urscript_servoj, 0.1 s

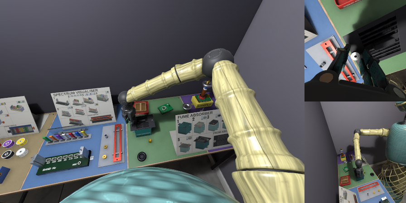R joints 100 2 59 99 -84 -59 -62, 601 210 136, 0 0 -100, -43 -90 0, 36. Torso joints 828. Base. Head 6 46. Camera 131 8 845, 69 7 -72, 10 -99 0
servoj([1.7396, 0.0264, 1.0379, 1.7240, -1.4605, -1.0296, -1.0737])
rq_move(172)
set_torso([0.828])
set_base([0.000, 0.000, 0.0000])
set_head([0.1006, 0.8002])

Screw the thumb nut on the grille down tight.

servoj([1.7282, 0.0345, 1.0534, 1.7257, -1.4737, -1.0475, -1.4971])
set_torso([0.826])
set_base([0.000, 0.000, -0.0002])
set_head([0.1028, 0.8007])
